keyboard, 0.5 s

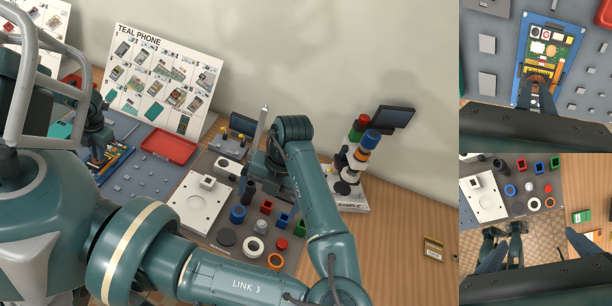R 170 622 475, 0 100 0, 92 0 -40, 110. L -296 851 774, 0 100 0, 91 0 -41, 15. Base. Camera 1675, 10 71 70, 99 -14 0

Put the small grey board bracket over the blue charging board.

L> a36 r10 w52
